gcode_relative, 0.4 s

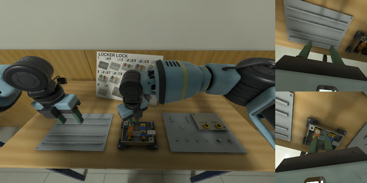R 441 19 73, 1 0 -100, 54 -84 0, 19. L 411 261 126, 0 0 -100, 0 -100 0, 60. Base. Head 0 40. Camera 207 0 447, 77 0 -64, 0 -100 0

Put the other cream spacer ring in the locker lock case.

T1 G91 G1 X2.6 Y-71.2 Z3.4 A0.1 B0.3 C-9.7 S27.8
